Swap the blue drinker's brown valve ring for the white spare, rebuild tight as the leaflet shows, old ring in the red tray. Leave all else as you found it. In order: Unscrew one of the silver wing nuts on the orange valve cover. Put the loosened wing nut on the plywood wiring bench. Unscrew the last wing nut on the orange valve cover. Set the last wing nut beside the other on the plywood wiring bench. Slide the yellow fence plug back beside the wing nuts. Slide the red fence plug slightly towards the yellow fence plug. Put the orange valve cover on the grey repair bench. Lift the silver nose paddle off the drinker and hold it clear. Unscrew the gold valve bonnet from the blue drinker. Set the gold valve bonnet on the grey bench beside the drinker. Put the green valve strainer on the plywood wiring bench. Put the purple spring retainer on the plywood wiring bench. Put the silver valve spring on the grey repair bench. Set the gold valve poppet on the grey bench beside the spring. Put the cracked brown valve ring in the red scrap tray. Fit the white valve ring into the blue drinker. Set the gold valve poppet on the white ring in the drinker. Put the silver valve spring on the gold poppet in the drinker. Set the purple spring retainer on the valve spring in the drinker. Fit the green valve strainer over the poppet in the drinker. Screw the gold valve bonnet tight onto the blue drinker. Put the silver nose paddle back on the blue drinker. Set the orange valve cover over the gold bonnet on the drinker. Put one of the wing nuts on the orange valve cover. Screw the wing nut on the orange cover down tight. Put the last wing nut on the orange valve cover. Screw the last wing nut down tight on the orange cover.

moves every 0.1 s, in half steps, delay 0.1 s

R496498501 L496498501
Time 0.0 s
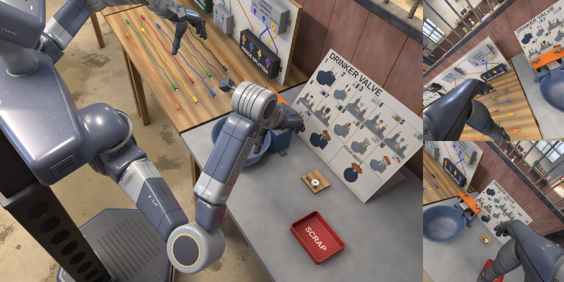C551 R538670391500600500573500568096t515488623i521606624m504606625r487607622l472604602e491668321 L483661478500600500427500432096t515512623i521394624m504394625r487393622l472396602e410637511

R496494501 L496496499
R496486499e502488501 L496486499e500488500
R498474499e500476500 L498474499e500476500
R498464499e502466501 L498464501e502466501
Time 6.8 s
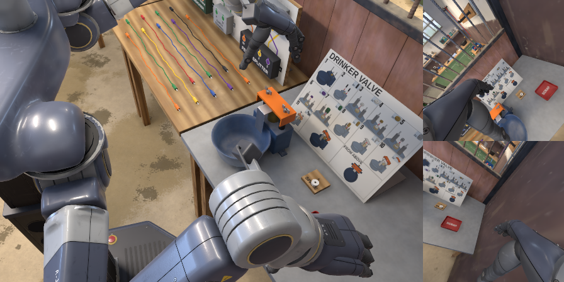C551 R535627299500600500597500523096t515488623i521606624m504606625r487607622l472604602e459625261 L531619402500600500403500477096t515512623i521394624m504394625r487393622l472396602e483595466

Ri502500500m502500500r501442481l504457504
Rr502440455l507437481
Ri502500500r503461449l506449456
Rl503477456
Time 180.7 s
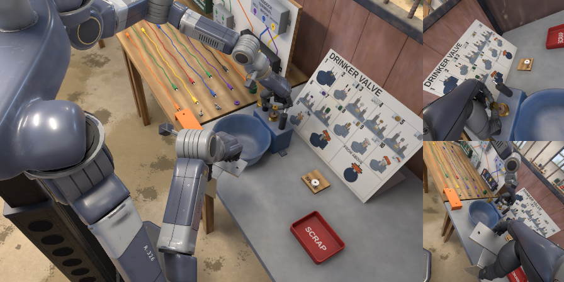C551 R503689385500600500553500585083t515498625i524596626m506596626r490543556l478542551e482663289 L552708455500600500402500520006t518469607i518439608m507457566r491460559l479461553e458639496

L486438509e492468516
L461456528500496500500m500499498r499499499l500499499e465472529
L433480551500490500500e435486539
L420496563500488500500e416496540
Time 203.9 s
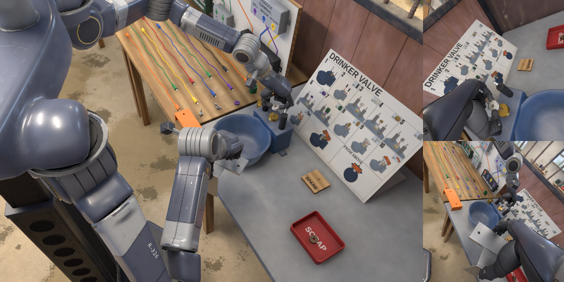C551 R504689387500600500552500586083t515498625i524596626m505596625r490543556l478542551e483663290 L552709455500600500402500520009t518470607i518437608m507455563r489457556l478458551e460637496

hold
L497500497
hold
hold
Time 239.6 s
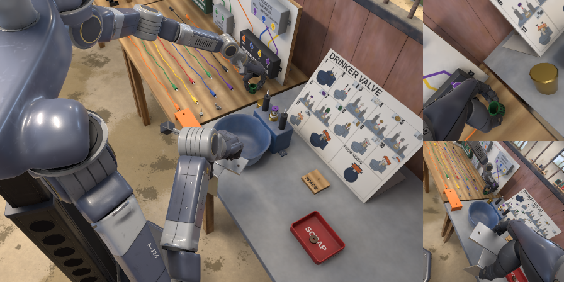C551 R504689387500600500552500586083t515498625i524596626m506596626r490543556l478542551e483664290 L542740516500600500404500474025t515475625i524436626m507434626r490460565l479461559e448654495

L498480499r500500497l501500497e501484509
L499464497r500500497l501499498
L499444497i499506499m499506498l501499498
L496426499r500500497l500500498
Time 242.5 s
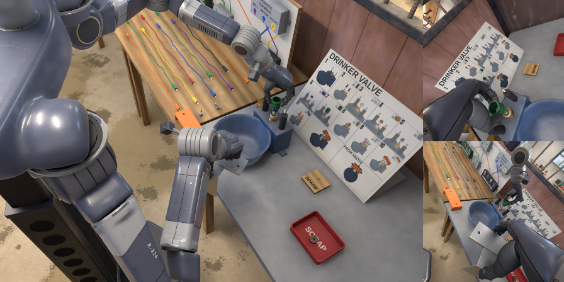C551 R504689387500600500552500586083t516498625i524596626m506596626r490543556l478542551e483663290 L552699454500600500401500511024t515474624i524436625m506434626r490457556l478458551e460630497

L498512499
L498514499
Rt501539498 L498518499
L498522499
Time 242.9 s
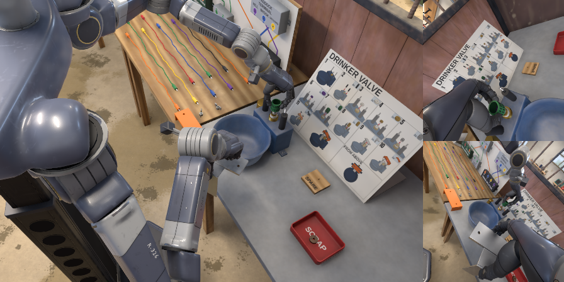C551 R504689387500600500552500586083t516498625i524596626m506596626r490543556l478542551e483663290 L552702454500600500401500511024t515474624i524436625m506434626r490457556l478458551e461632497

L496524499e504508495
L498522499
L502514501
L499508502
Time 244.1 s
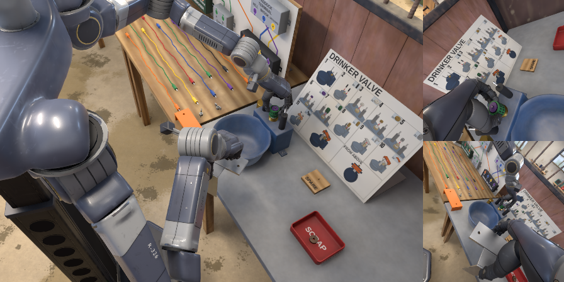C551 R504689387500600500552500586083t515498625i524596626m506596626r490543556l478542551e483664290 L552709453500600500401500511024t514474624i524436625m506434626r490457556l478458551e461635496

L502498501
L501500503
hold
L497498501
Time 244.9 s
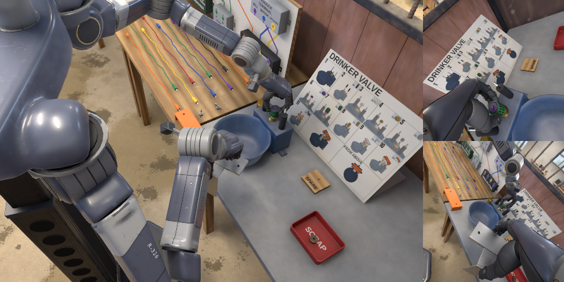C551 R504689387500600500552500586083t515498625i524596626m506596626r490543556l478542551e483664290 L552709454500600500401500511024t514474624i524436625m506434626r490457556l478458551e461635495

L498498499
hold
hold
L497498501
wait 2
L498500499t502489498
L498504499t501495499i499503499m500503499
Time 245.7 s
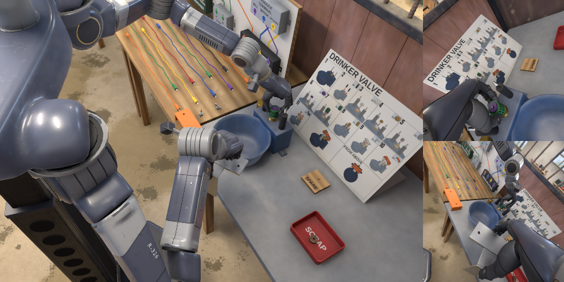C551 R504689387500600500552500586083t515498625i524596626m506596626r490543556l478542551e483664290 L552709454500600500401500511024t514474624i524436625m506434626r490457556l478458551e461635495

L496506499t500501500i500499500m500499500
Lt500501500i500498500m500498500
L498498499t500502500i500497500m500497500
Lt500503500i500496500m500496500
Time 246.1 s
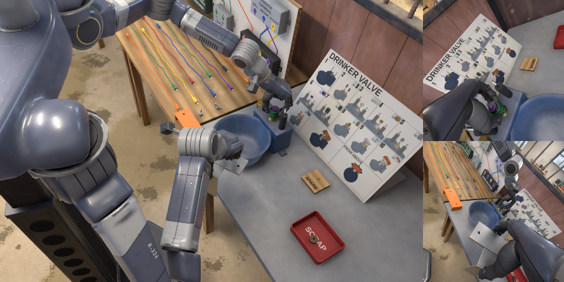C551 R504689387500600500552500586083t515498625i524596626m506596626r490543556l478542551e483664290 L552711454500600500401500511027t515476624i524434625m506433626r490457556l478458551e461636495

L498494499t500508500i500490500m500491500r500502502l500501502
L498482499t500511500i500486500m500488500r500501504l500501503
L498464499i500489500r500502507l501502506
L498444499l501501503e501464509
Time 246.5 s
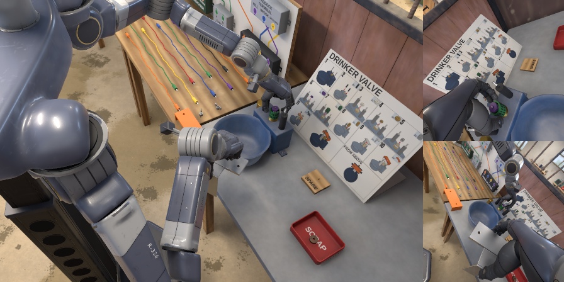C551 R504689387500600500552500586083t515498625i524596626m506596626r490543556l478542551e483664290 L552709454500600500401500511043t514483624i524425625m506424626r490458558l478459552e461635496

L496432505r500500504l501502504
L492436531500502500500r500500502l501501503
L490450563500504500500r500500502
L486476589500504500500r500500502l500500502e459490527
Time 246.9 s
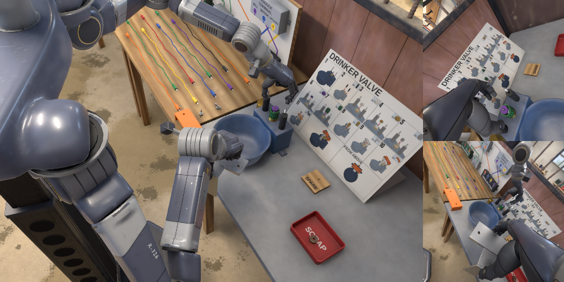C551 R504689387500600500552500586083t515498625i524596626m506596626r490543556l478542551e483664290 L552696457500600500401500512053t515488624i524419625m506419626r490459563l479461558e459628499

L485506602500504500500r500500502e457512521
L486538594500506500500e465534512
L489564575r500501501e476550501
L490586552500502500500e490556492
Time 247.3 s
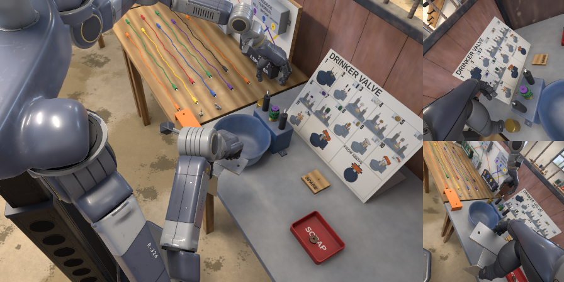C551 R504689387500600500552500586083t515498625i524596626m506596626r490543556l478542551e483663290 L549697477500600500401500516054t514488624i524419625m506419626r490459566l478461559e450630503

L494596530e500558483
L495590513e506552479
L497574503
L496542499
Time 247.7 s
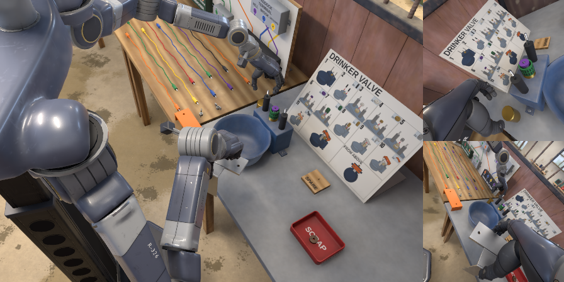C551 R504689387500600500552500586083t515498625i524596626m506596626r490543556l478542551e483664290 L548716485500600499401500516054t514488624i524419625m506419626r490460566l478461559e448642501

L496514499
L498498499
hold
hold
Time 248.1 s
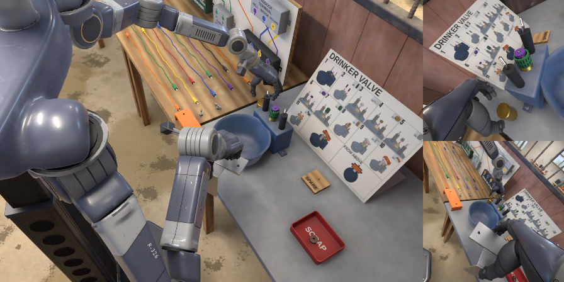C551 R504689387500600500552500586083t515498625i524596626m506596626r490543556l478542551e483664290 L548722485500600500401500516054t514488624i524419625m506419626r490460566l478461559e449645499

hold
L499498497
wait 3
L497522497
L497544497
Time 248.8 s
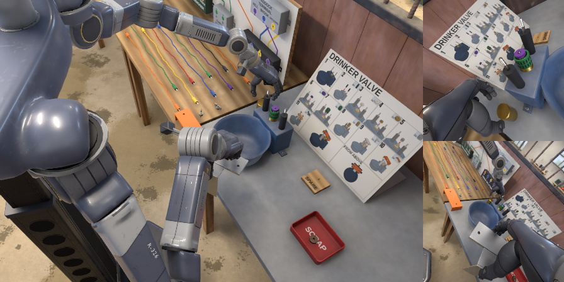C551 R504689387500600500552500586083t515498625i524596626m506596626r490543556l478542551e483664290 L548723485500600500401500516054t514488624i524419625m506419626r490460566l478461559e449645499

L497546497
L498532499
L497522501
L496514499
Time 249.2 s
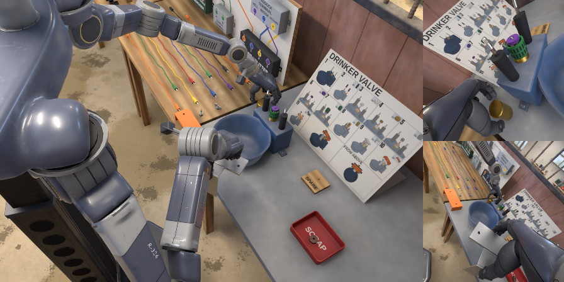C551 R504689387500600500552500586083t515498625i524596626m506596626r490543556l478542551e483664290 L548732485500600500401500516054t514488624i524419625m506419626r490460566l478461559e450651495

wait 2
L498498499
hold
Lt501496500i500504500m500505500
Lt501495500i500505500
Lt500495500i500505500m500506500
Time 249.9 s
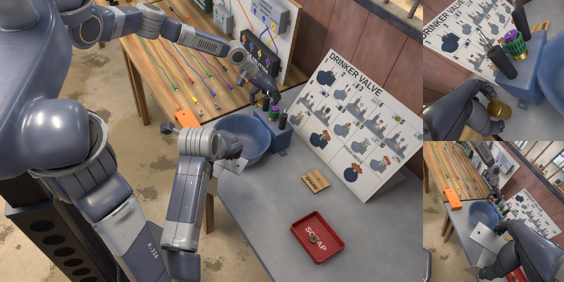C551 R504689387500600500552500586083t515498625i524596626m506596626r490543556l478542551e483664290 L548733485500600500401500516052t515487624i524420625m506420626r490460566l478461559e450652494

Lt500496500i500505500m500506500
Lt500496500i500505500m500506500
Lt500496500i500505500m501506500
Lt500496500i500505500m501506500
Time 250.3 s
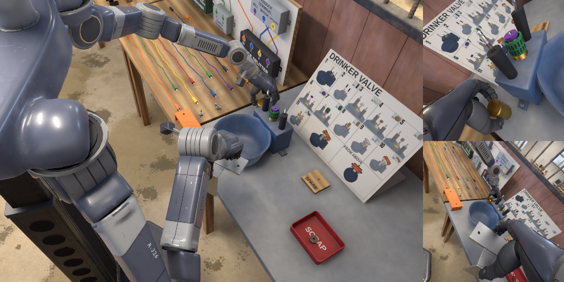C551 R504689387500600500552500586083t515498625i524596626m506596626r490543556l478542551e483664290 L548733485500600500401500516040t515482624i524426625m506428626r490460566l478461559e450652494

Lt500501500i500505500m500501499
Li500502500
Lt500491498i500503499m500505498r500500499
Lt501482497i499505499m500508498r500500497l501500497
Lt501486498i499504499m500507499
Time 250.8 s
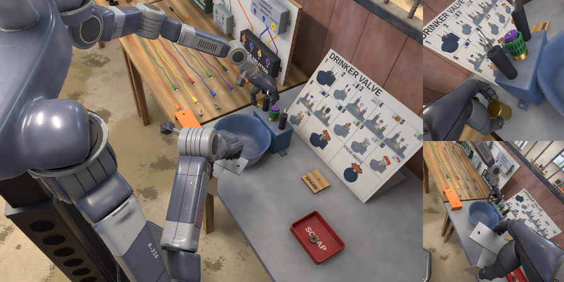C551 R504689387500600500552500586083t515498625i524596626m506596626r490543556l478542551e483664290 L548733485500600500401500516036t515482624i524431625m506430625r490460566l478461559e450652494

L498496499t501485498i499505499m499508498r500500497
L498484499t501485497i499506498r500500497l501499497e504486506
L498466499
L499444497t501483496i499507498m500509496r500500497
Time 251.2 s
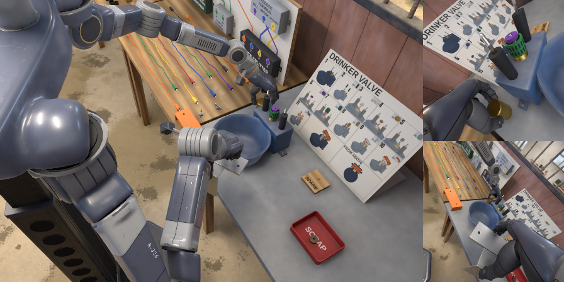C551 R504689387500600500552500586083t515498625i524596626m506596626r490543556l478542551e483664290 L548731485500600500401500516035t515480624i523431625m506430626r490460562l479460555e450651495

L497426497t501481496i499508498m500510496r500499497l500500498
L498408499t501480495i499509498m500511496l500500498e494448526
L498396499r500499497l500500498e498442525
L498392499l500499498e497438523
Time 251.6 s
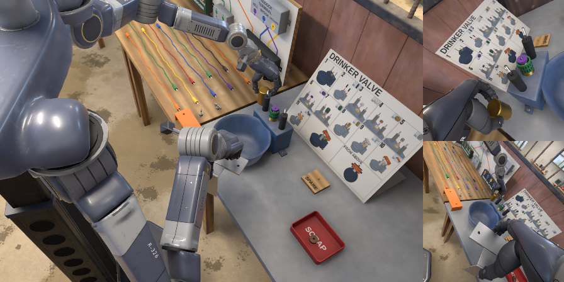C551 R504689387500600500552500586083t515498625i524596626m506596626r490543556l478542551e483663290 L548715485500600500401500516034t516480624i523431625m506430625r490459559l479460553e448643500

L499390497r500499498
L500390496
L499390491e498444510
L499394480t500480495r500499499l500499499e504440506
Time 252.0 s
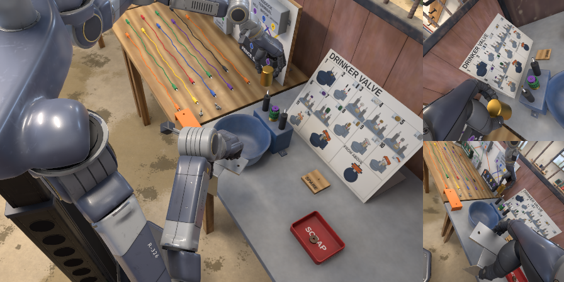C551 R504689387500600500552500586083t515498625i524596626m506596626r490543556l478542551e483664290 L548691485500600500401500516034t516480624i523431625m506430625r490459557l478459551e446630505

L503400465500498500500e511442500
L508418438500494500500e525446491
L510438418500488500500e537450483
L511464403500486500500e546460476
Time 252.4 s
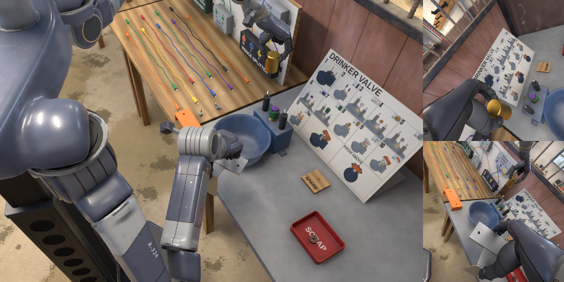C551 R504689387500600500552500586083t515498625i524596626m506596626r490543556l478542551e483664290 L549672475500600500401500513034t515480624i523431625m506430625r490458556l478458550e448617505

L513488399500486500500e557472467
L510526418500490500500e551496469
L505560444500492500500e537524478
L502578475e522538487
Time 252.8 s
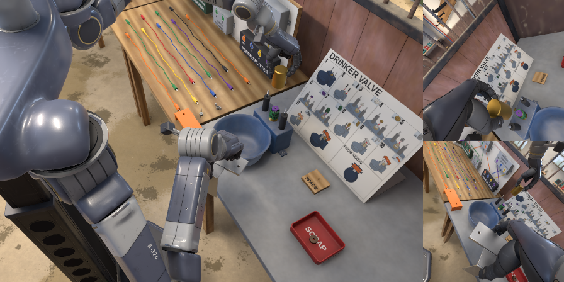C551 R504689386500600500552500586083t515498625i524596626m506596626r490543556l478542551e483664290 L552674456500600501400500504034t515480624i523431625m506430625r490458556l478458550e459611500

Re500502500 L497582492e514544493
L496570500e509540493
L496550500e507532494
L496526499e501518498
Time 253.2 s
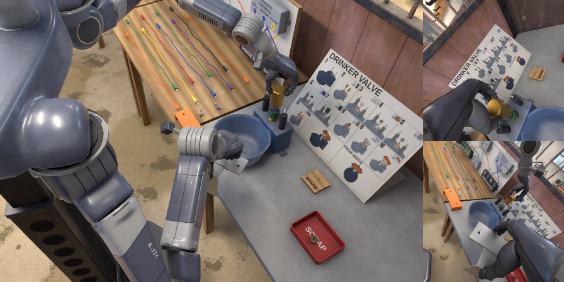C551 R504689387500600500552500586083t515498625i524596626m506596626r490543556l478542551e483664290 L552690454500600500400500503034t515480624i523431625m506430625r490458556l478458550e462619497

Le503508497
L498496499
hold
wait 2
L497498501
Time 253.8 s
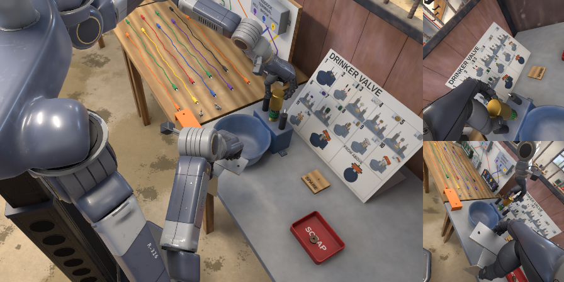C551 R504689387500600500552500586083t515498625i524596626m506596626r490543556l478542551e483664290 L552693454500600500400500503034t515480624i523431625m506430625r490458556l478458550e462622497

hold
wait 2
L496502499
L496506499
L498510499
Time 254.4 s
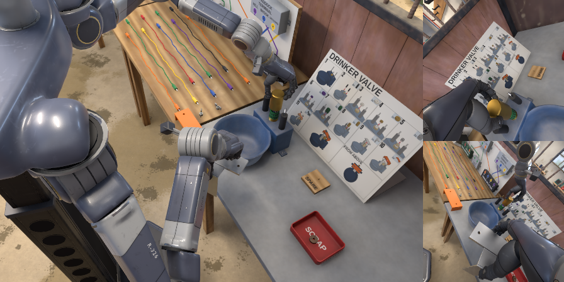C551 R504689387500600500552500586083t515498625i524596626m506596626r490543556l478542551e483664290 L552693454500600500400500503034t515480624i523431625m506430625r490458556l478458550e462622497

L498512499
L498510499
L500506500
L497500501
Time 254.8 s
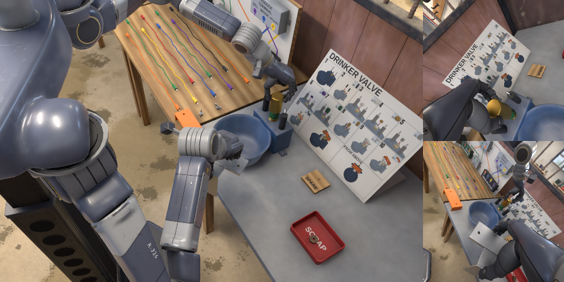C551 R504689387500600500552500586083t515498625i524596626m506596626r490543556l478542551e483664290 L553696454500600500400500503034t515480624i523431625m506430625r490458556l478458550e462624497

L495498502
L494498500
L493498497
L493498495
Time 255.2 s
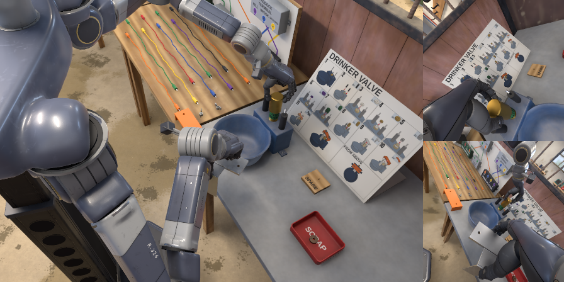C551 R504689387500600500552500586083t515498625i524596626m506596626r490543556l478542551e483664290 L552697455500600500400500503034t515480624i523431625m506430625r490458556l478458550e462624497

L498498495e509496495
L500498496e509496495
L501498496e506498496
L503500499m500512495r499499500
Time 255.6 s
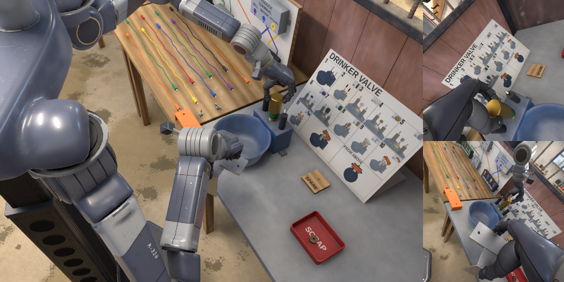C551 R504689387500600500552500586083t515498625i524596626m506596626r490543556l478542551e483664290 L552697454500600500400500503034t515480624i523431625m506430625r490458556l478458550e462624497

L501500503
hold
L497498503
L496500500
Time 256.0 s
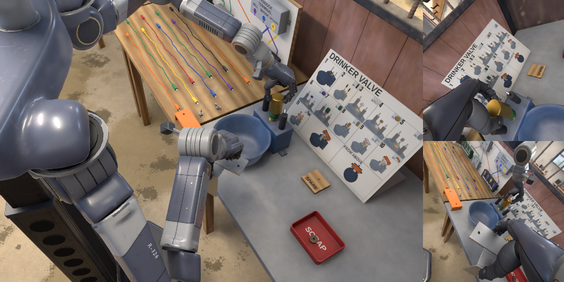C551 R504689387500600500552500586083t515498625i524596626m506596626r490543556l478542551e483664290 L553697454500600500400500503034t515480624i523431625m506431625r490457556l478458550e463624497

L494500498
hold
hold
hold
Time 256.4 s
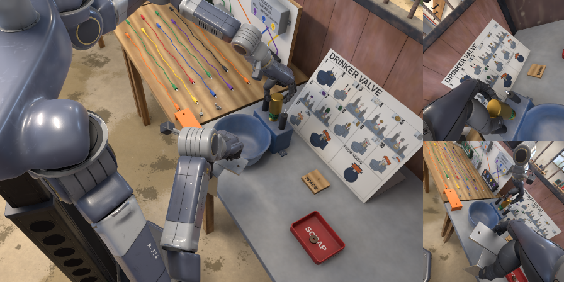C551 R504689387500600500552500586083t515498625i524596626m506596626r490543556l478542551e483664290 L552697454500600500400500503034t515480624i523431625m506431625r490457556l478458550e462624497

L498492499
L496486499
L498488499
L498492499
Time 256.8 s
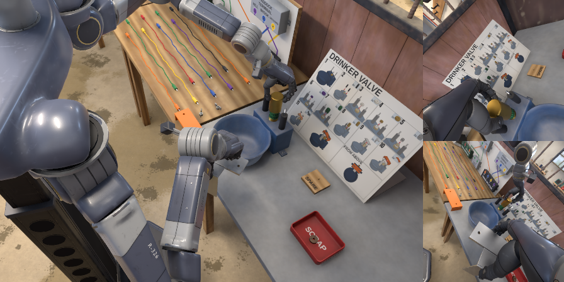C551 R504689387500600500552500586083t515498625i524596626m506596626r490543556l478542551e483664290 L552696454500600500400500503034t515480624i523431625m506431625r490457556l478458550e462623497

hold
hold
L497500497
L497502497
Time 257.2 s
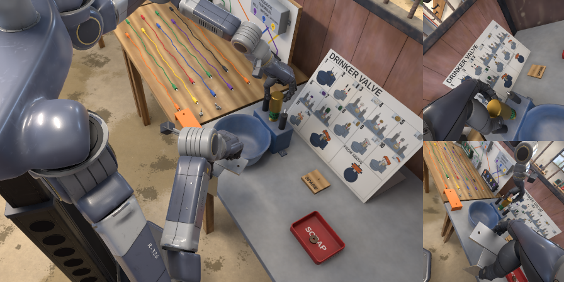C551 R504689387500600500552500586083t515498625i524596626m506596626r490543556l478542551e483664290 L552695454500600500400500503034t515480624i523431625m506431625r490457556l478458550e462623497

L494502498
L494500500
L494500498
L497498497
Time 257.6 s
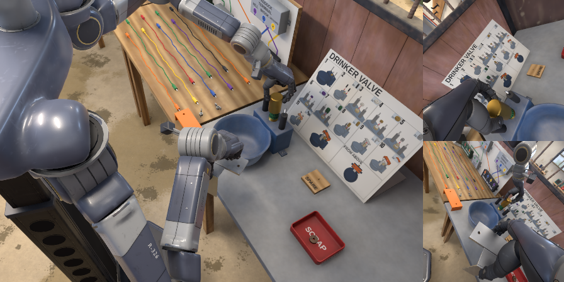C551 R504689387500600500552500586083t515498625i524596626m506596626r490543556l478542551e483664290 L552696454500600500400500503034t515480624i523431625m506431625r490457556l478458550e462624497

L501498496
L503498499
L502498501
L501498503
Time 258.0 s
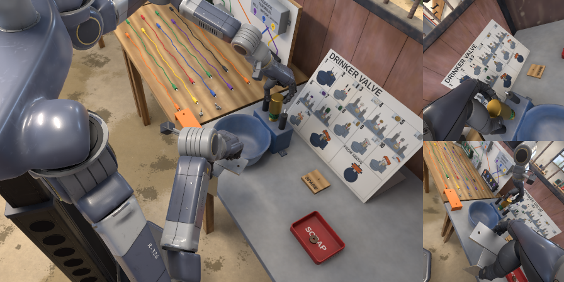C551 R504689387500600500552500586083t515498625i524596626m506596626r490543556l478542551e483664290 L552697454500600500400500503034t515480624i523431625m506431625r490457556l478458550e463624497

L499498504
L495498502
L493496501
L492496499
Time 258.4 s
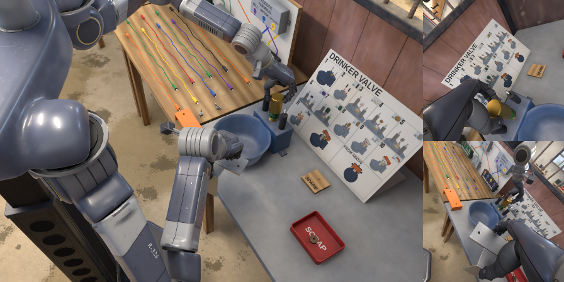C551 R504689387500600500552500586083t515498625i524596626m506596626r490543556l478542551e483664290 L552697454500600500400500503034t515480624i523431625m506431625r490457556l478458550e462624497

L493498495
L496498494
L498498495
L501498496
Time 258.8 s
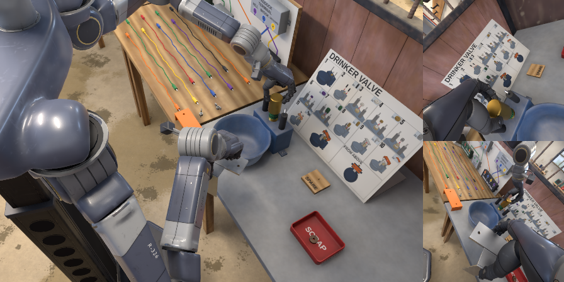C551 R504689387500600500552500586083t515498625i524596626m506596626r490543556l478542551e483664290 L552697454500600500400500503034t515480624i523431625m506431625r490457556l478458550e462624497

L503498499
hold
L497496501
L495498502
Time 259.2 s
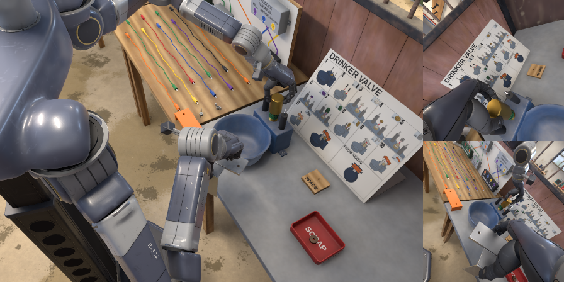C551 R504689387500600500552500586083t515498625i524596626m506596626r490543556l478542551e483664290 L553697454500600500400500503034t515480624i523431625m506431625r490457556l478458550e463625497

hold
hold
hold
L496508499e503502497
L496520499e507508494
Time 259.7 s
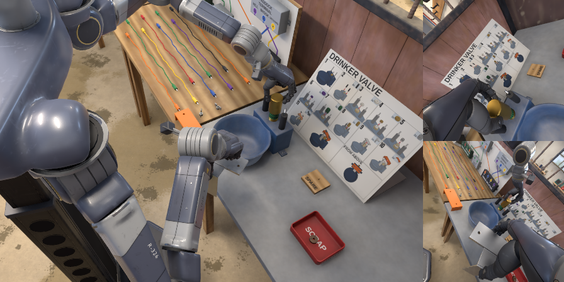C551 R504689387500600500552500586083t515498625i524596626m506596626r490543556l478542551e483664290 L552697454500600500400500503034t515480624i523431625m506431625r490457556l478458550e462625497

L499524497e507516492
L498522499t502479495i499508498m500511496e507516492
L499516502e504510495
L499508502
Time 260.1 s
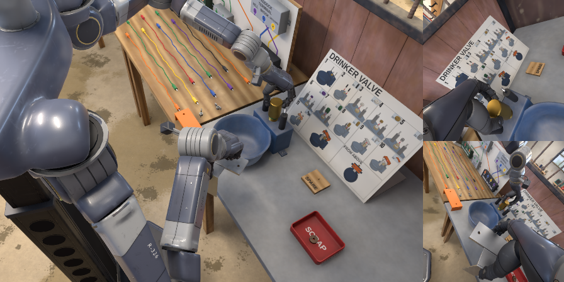C551 R504689387500600500552500586083t515498625i524596626m506596626r490543556l478542551e483664290 L552703454500600500400500503034t515480624i523431625m506431625r490457556l478458550e463627496

hold
L496498500
L492498499
L493498497
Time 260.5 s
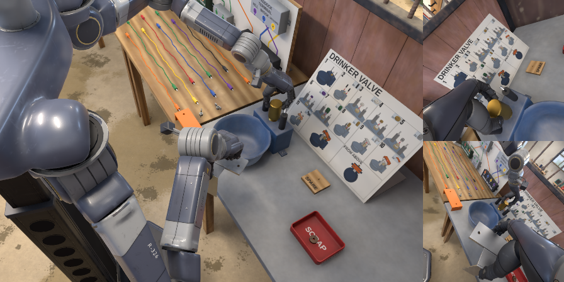C551 R504689387500600500552500586083t515498625i524596626m506596626r490543556l478542551e483664290 L552704454500600500400500503034t515480624i523431625m506431625r490457556l478458550e463628496

L495498496
L496498494
L500498494
L503498497
